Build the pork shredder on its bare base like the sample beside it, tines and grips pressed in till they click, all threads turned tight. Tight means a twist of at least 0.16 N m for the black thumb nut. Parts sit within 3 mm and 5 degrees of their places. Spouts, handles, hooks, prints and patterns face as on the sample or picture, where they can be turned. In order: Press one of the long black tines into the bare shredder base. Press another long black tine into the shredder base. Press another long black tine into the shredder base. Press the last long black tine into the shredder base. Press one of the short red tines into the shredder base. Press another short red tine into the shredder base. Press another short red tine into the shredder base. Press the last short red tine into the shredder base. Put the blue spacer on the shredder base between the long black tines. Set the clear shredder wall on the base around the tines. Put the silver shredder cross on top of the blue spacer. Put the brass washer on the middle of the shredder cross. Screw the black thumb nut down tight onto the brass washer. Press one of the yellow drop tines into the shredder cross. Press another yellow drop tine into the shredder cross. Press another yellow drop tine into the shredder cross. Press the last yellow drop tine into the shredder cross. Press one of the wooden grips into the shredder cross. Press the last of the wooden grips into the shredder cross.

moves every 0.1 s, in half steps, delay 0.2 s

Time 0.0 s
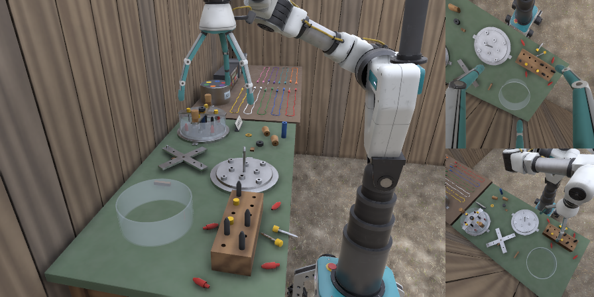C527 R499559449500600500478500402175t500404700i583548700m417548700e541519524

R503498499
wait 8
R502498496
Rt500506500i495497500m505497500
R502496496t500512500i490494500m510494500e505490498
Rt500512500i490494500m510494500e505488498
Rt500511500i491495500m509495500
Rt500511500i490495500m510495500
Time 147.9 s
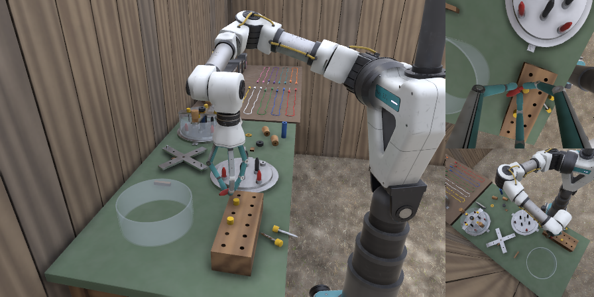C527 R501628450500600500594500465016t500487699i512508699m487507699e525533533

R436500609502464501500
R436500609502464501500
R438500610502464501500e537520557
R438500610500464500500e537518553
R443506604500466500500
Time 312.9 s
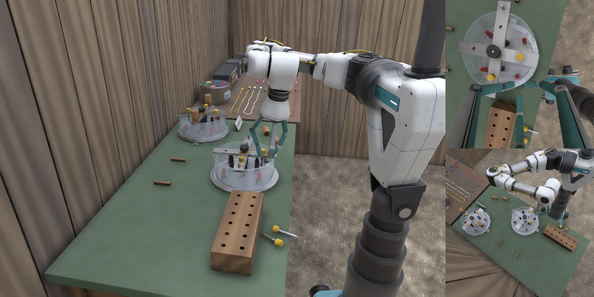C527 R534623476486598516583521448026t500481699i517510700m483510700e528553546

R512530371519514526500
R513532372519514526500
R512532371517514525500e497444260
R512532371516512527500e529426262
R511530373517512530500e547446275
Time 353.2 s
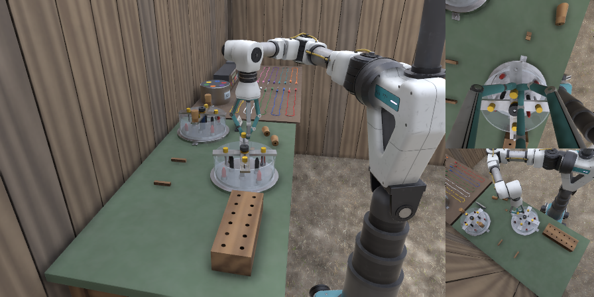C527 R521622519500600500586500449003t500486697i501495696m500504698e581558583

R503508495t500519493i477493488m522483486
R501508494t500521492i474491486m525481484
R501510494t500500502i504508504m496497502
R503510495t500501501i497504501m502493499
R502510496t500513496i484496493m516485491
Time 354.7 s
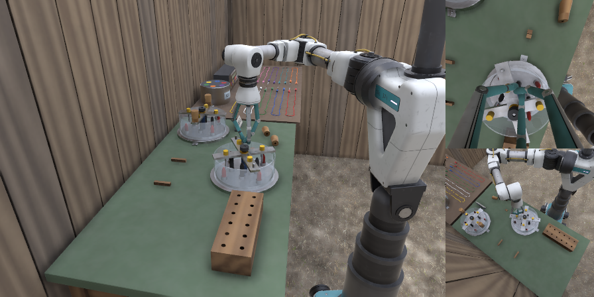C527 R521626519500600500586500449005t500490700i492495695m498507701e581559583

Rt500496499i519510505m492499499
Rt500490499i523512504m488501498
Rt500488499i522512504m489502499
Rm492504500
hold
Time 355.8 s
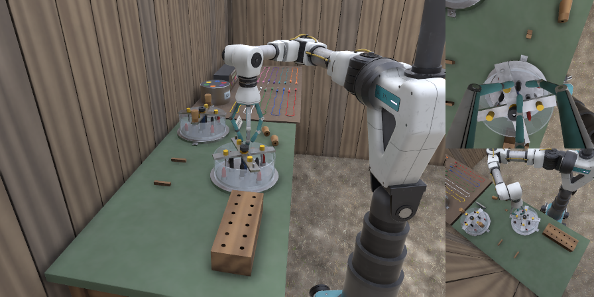C527 R521626519500600500586500449030t500478699i518511700m482511700e581559583

R504474497
R502480496
hold
hold
Rt500501500i498498500m502499500
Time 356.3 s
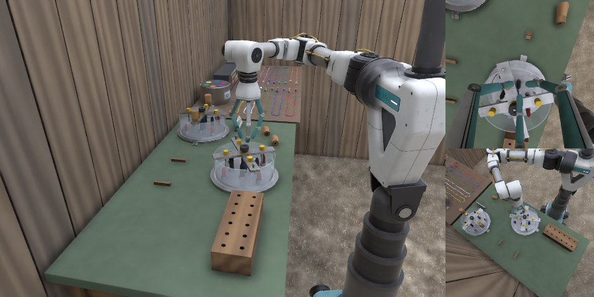C527 R521622519500600500586500449030t500478699i518511700m482511700e581558583

Rt500504500i495497500m505497500
R503498499
Rt500504500i495497500m505497500
Rt500504500i495497500m505497500
Rt500504500i495497500m505497500
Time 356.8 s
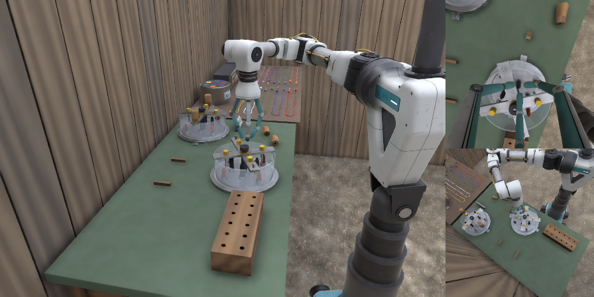C527 R521622519500600500586500449020t500482699i514508700m486508700e581558583

Rt500504501i495497500m505497500
Rt500504501i495497500m505497500
Rt500505500i495497500m505497500
Rt500506500i495497500m505497500
Rt500506500
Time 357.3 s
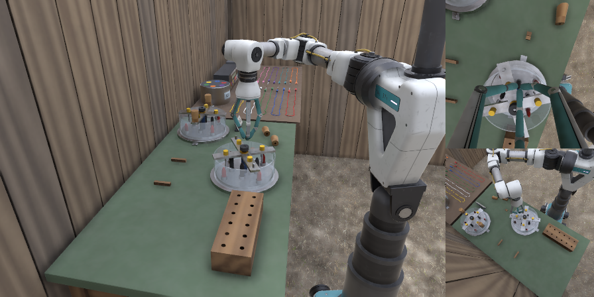C527 R521622519500600500586500449004t500489700i506503700m494503700e581558583

R502502496t500506500m503499499
R502506496t500506497i491495496m509496496
R502508496t500505498i492496497m508496497
R501508498t500505498m508495497
R503510499t500506498i492495497
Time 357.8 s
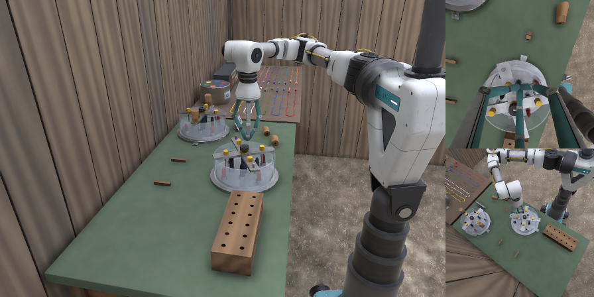C527 R521623519500600500586500449000t500494700i505503701m495503700e581559583

R503510499
R504510497
R502508496
R502506496
hold
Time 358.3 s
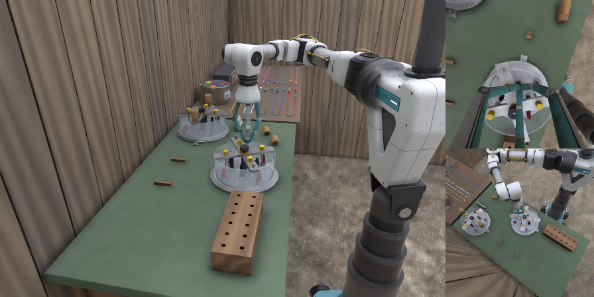C527 R521625519500600500586500449000t500494700i505502701m495502700e581559583

hold
hold
R503486499t500505498i493496497m507496497
R503476499t500501498i497498497m503498497
R503464499t500493499i506503498m494503498
R504460497t500487500i512507499m488507499e500488500
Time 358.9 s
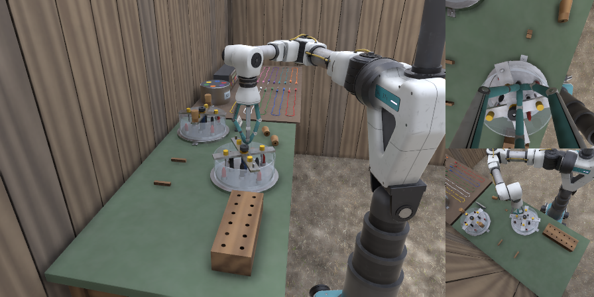C527 R521626519500600500586500449000t500494700i505503701m495502700e581559583

R502462496t500488501i512507501m488507501e500486500
R501466498
Ri502502500m498502500
R503488499
hold
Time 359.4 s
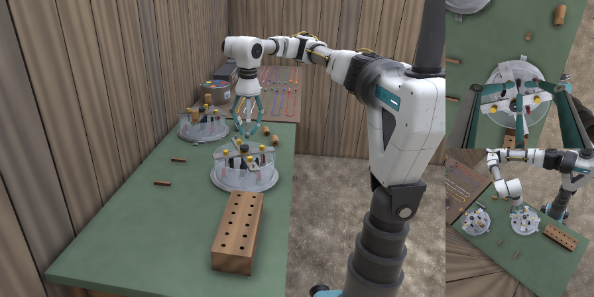C527 R521618519500600500586500449027t500480700i517509700m483509700e581557583

R502496496
hold
Rt500503500i498499500m502499500
R496500498t500505500i496497500m504498500
R490504498t500505500
R484506497t500505500i496498500m504498500
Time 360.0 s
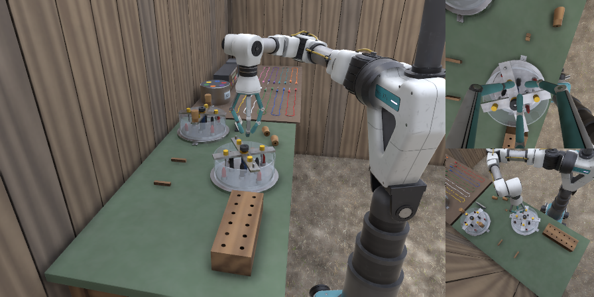C527 R521617519500600500586500449024t500482700i516510699m484509699e580557583

R481508498t500505500i496498500m503498500
R479508497t500505500i496498500m503498500
R481508498t500505500i496498500m503498500
R481506498t500505500i496498500m503498500
R484506497t500505500i496498500m504498500
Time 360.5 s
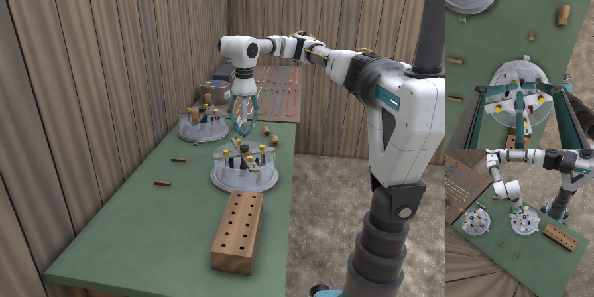C527 R517619519500600500586500449010t500490700i510506699m489507699e578557582

R488508497t500504500i496497500m504498500
R495508497t500503500i496497500m504498500
Rm504497500
R501502498i496497499m504497500
R501504498t500507498i493495497m506496498
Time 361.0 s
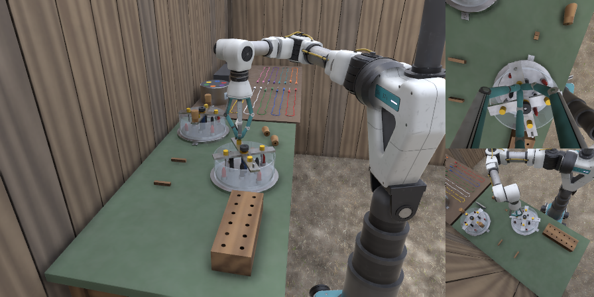C527 R514621519500600500586500449000t500495700i506504700m494504700e576557581

R501506498t500507497i492495497m506496497
R501508498i493496497m505497497
R504510497
R504512497i493495497m506496497
R504514497t500511496i487492495m512493495
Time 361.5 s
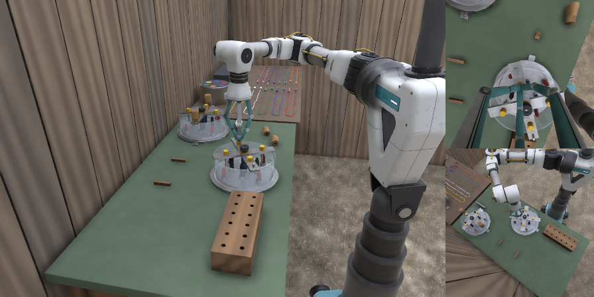C527 R513622519500600500586500449000t500496700i505503700m494504700e576557581

R503518499t500521491i474484487m525485487
R501522498t500531485i462478477m537478478
Rt500531485
hold
hold
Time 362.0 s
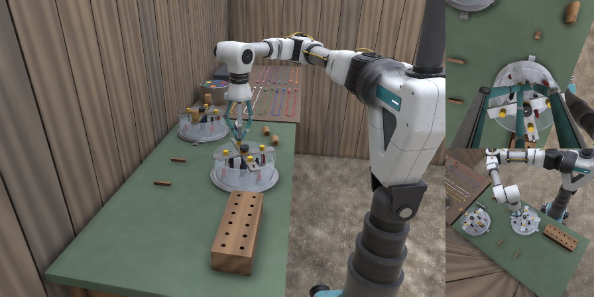C527 R513623519499600500586501449000t500497699i504503699m496503699e576557581

R502502496t500525488i468480482m531481482
R503486499t500505496i488492493m511493493
R505472503498504499500t500482500i513506500m487507500
R510460507496510500500t500474501i522512501m479512501
R517468517494520499500i520512502
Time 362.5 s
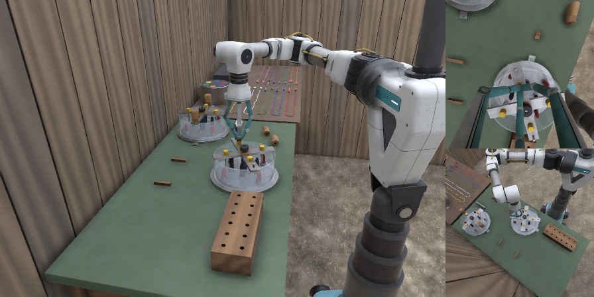C527 R513623519500600500586500449000t500495698i504503698m495503698e575557581

R521484525489530499500m489506501
R527500532487536499500
R531506537486540498500
R531508539486542496500
R531508539485544495500
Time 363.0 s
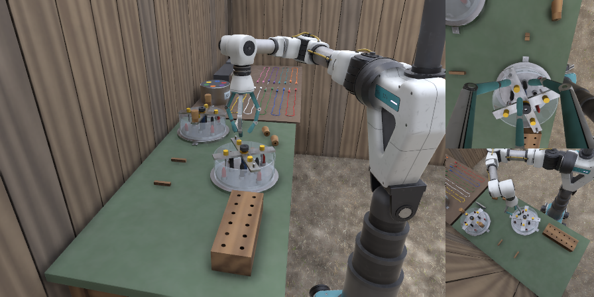C527 R517618524500600493575496434046t500471699i525514700m475515699e584558584

R529508538485544495500
R531510539485542493500
R530510540485542493500
R530510540485542491500e569514503
R531510539485542491500e567516503
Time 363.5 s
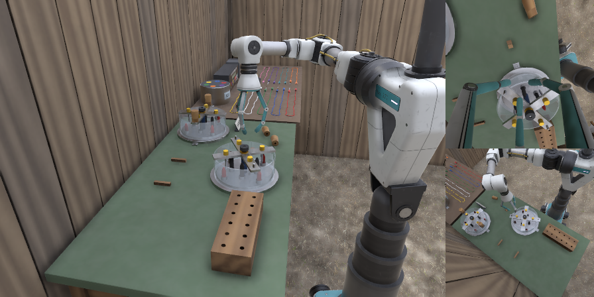C527 R524621533500598481547483413046t500471699i525514700m475515699e603561587

R531510539485540491500e563516498
R529508538485540489500
R531510539485540489500
R531510539484542486500
R531510539484540486500
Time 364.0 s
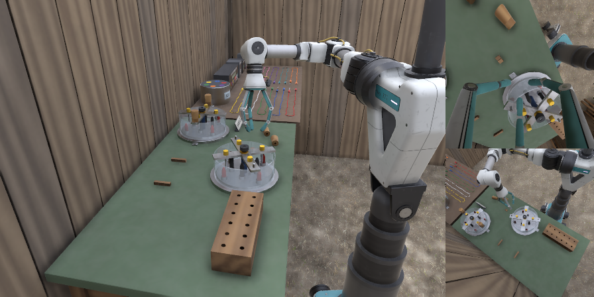C527 R530623540499595470519471406046t500471699i525514700m475515699e614563586

R531510539485540484500
R531510539485540484500
R529510538486540482500e536508493
R531510539486538482500
R531510539484538482500
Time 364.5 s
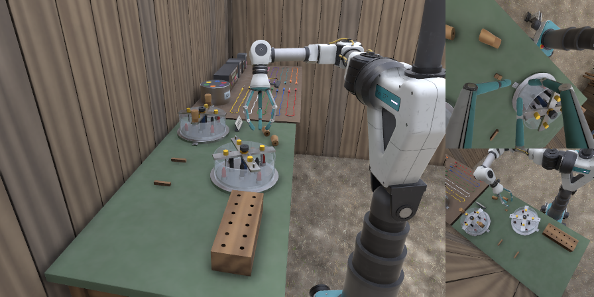C527 R536626548499591459486459410046t500471699i525514700m475515699e625564585

R531510539485538480500
R531510539485538480500
R529510538486536478500
R529510538484536477500
R531512539484536477500e515502496
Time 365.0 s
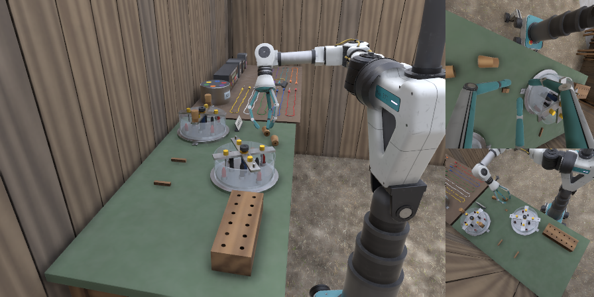C527 R542628556498586449455454424046t500471699i525514700m475515699e632565583

R531512539484536477500e508502497
R531510539485534475500e503502499
R531510539485534475500
R529510538486532474500
R528512535487530476500
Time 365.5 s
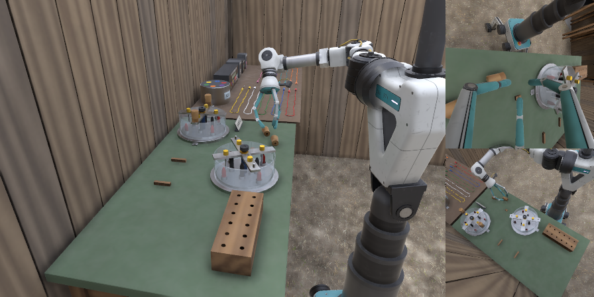C527 R549631565498579439429456445046t500471699i525514700m475515699e636564582

R524516529489526477500
R518522519491518482500
R512526512493512490500
R506520505
hold
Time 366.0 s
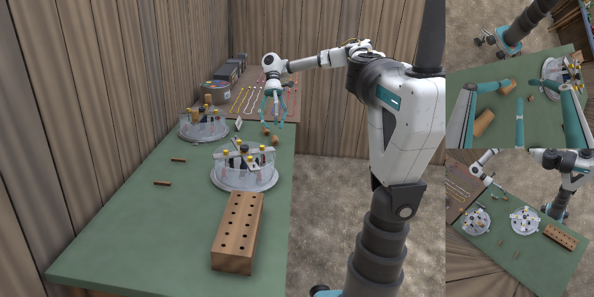C527 R554634571498573432413465465046t500471699i525514700m475515699e636563582

hold
hold
R502510496503502499500
R504522497503504499500e500510500
R504538497500504500500
R503544499
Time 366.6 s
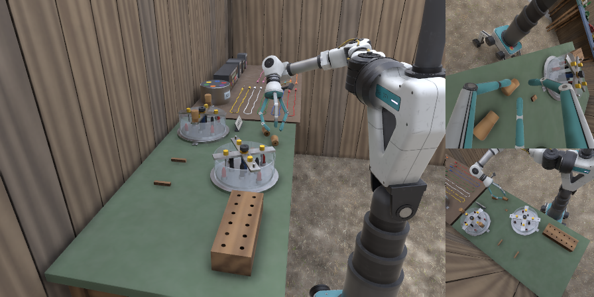C527 R554638572497573432412466467046t500471699i525514700m475515699e635563582

R501544498
R501536498
R502526496
R502518496
R501510498
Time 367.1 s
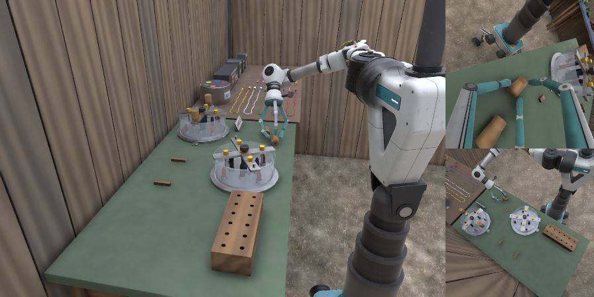C527 R554647572496573431412466468046t500471699i525514700m475515699e634565583

hold
hold
Rt500503500i497499500m502499500
R502498496t500508500i496498500m507496500
Rt500505500i496497500m504498500
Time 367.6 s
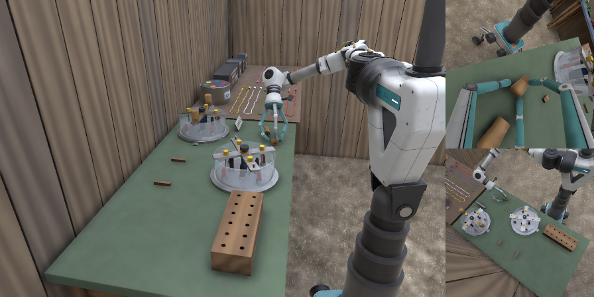C527 R554649572496573432412466468046t500471699i525514700m475515699e633565583

Rt500505500i496497500m504498500
Rt500504500i496497500m504497500
Rt500502499i498499499m503498499
Rt500505498i493496497m508495497
Rt500506498i491495497m509495497
Ri493496498
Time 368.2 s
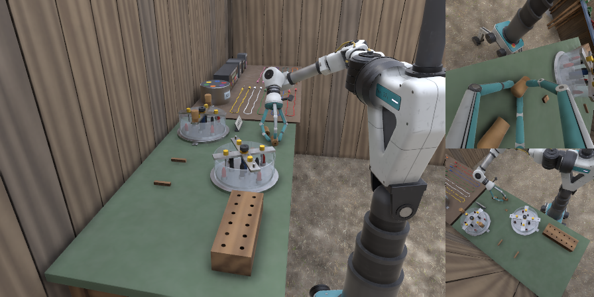C527 R554649572496573432412466468033t500478700i520511700m480512700e633565583

hold
Rm508494497
hold
hold
R502482496502500501500
R498466495504498502500
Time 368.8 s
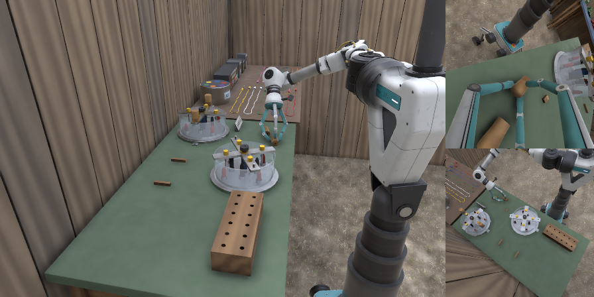C527 R554649572496573432412466468031t500478699i519510699m481512699e633565583

R492454485509496509500e520502494
R481452474515492516500t500506498i496499499
R474454461520488523500m507493497
R468456454526484525500
R466458451529482527500t500504499i499500500m504494498
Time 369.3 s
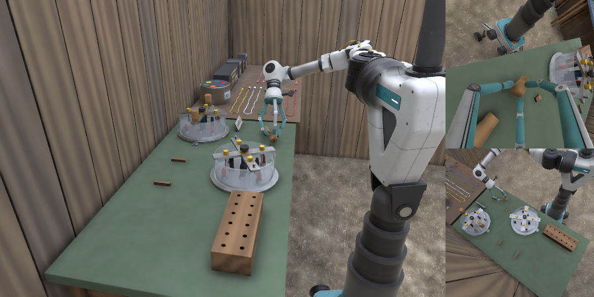C527 R552642569494577436415463463029t500479699i517510698m481512699e637565582

R464460450529480527500
R462460449529480527500e513504495
R462462449530478525500i500499500e505508498
R462462449532478526500
R463460447533478524500
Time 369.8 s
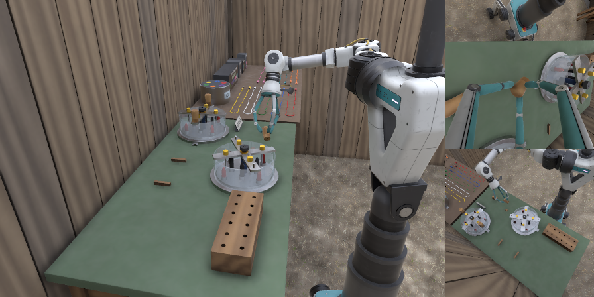C527 R543635560486587453429458443030t500479699i517510699m480511699e642564580

R465460448532478521500
R465462448533478520500
R464464450534478518500
R462464449536478517500
R462462449535476514500
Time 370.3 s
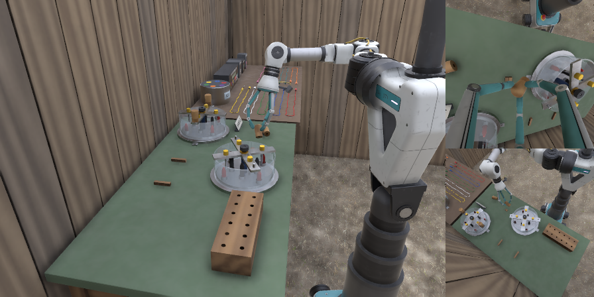C527 R534627551477593473448465423030t500478699i517510699m480511699e640563580

R463462447535476514500
R463462447536476512500
R463464447537476511500
R463464447538476509500
R463466447539476507500
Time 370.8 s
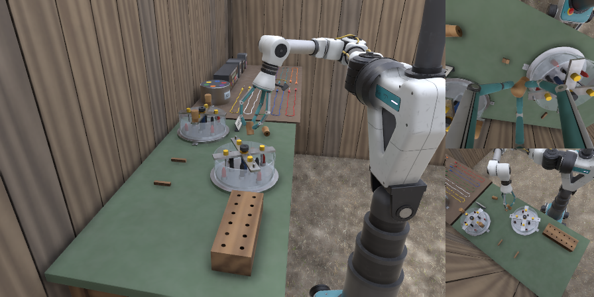C527 R525619542469595494466484407030t500479699i517510699m480511699e628561584

R463464447539478507500
R464466450540478505500
R467470456536480503500
R474480461530484503500
R482496472521490503500
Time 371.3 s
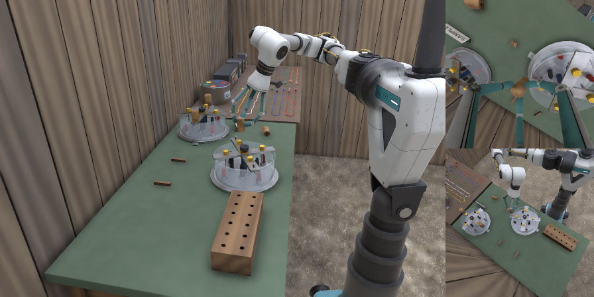C527 R515612532464591518485513402030t500479699i517510699m480511699e596559586

R491510482513494501500
R498514490
hold
hold
hold
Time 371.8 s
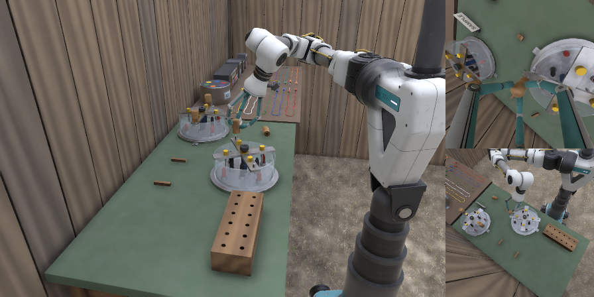C527 R512613529462589525489523403030t500479699i517510699m480511699e586559584

hold
hold
R503496499
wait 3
R504504497503500504500
R504508495507500510500
R504512495508500512500
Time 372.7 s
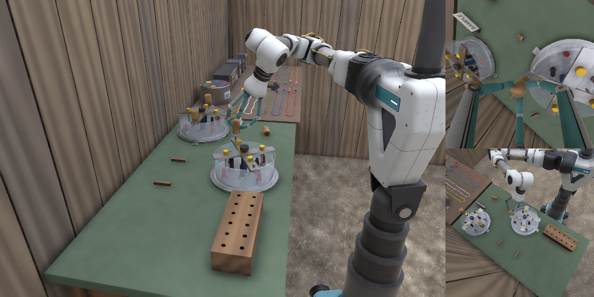C527 R512613529462589525489523403030t500479699i517510699m480511699e587559585

R504512495508500512500
R504512497505500509500
R504512497
R504512497
R502512496
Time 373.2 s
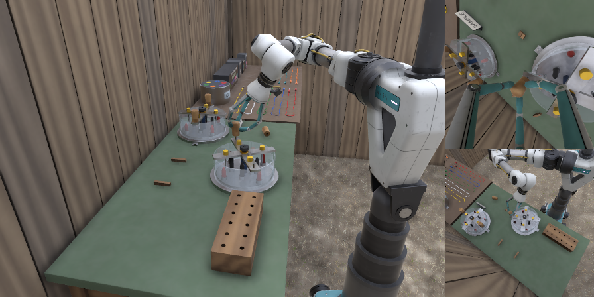C527 R512615529456585529488526404030t500479699i517510699m480511699e587559585

R502510496
R502508496
hold
hold
hold
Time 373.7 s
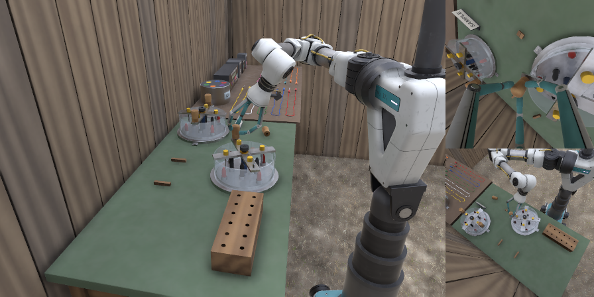C527 R512618529455585529488526404030t500479699i518510699m480511699e587560585

R504500497502500501500t500506499i498498500m507493498
R503502499i496497499m508493498
Rt500502499i499499499m502498499
Rt500499500i501501500m499500500
R502498496t500499500i502501500m498501500
Rt500498500i502501500m498501500
